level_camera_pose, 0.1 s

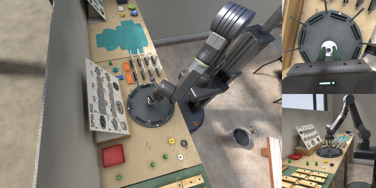R 93 799 406, -19 95 25, 81 0 59, 23. Base. Camera 917, 2 88 47, 100 -2 0
R523700351481595525581500559023 B500500500

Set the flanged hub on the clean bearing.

R523701352481595525581500559011
